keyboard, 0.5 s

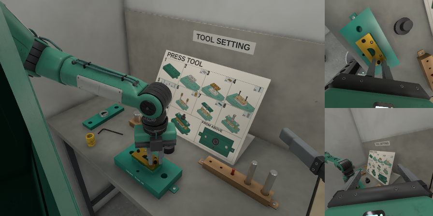R 268 239 274, -20 7 98, 98 5 19, 110. L -21 481 431, -1 100 -2, 99 1 12, 18. Base. Camera 555, 0 56 83, 100 0 0

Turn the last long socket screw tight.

L> i1 q62 j1
